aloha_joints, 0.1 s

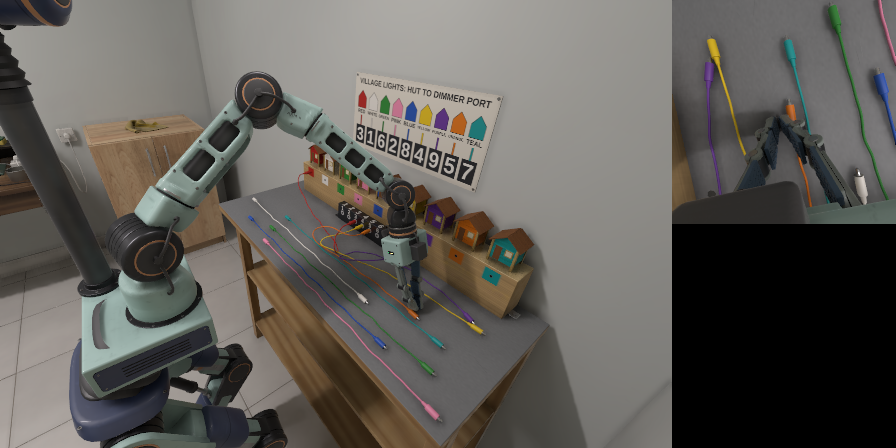R joints -13 46 -44 95 16 41 56, 534 -263 26, 1 -36 -93, -100 -6 1, 18. Torso joints 281. Base. Camera 51 -600 598, 49 69 -53, 82 -57 2
[-0.222, 0.803, -0.771, 1.666, 0.284, 0.711, 0.973, 0.13, 0.281, 0.000, 0.000, 0.000]

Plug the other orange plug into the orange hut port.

[-0.223, 0.800, -0.773, 1.668, 0.283, 0.713, 0.973, 0.13, 0.281, 0.000, 0.000, 0.000]
